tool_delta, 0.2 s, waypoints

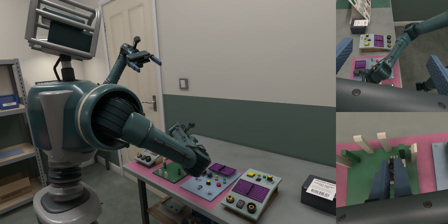R 103 461 1055, 42 73 53, 79 0 -62, 8. L -90 7 1016, 58 43 -70, -81 19 -55, 110. Base. Camera 547, -2 22 97, 100 7 0

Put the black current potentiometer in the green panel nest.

R497500504500500500492 L500500500 B500500500
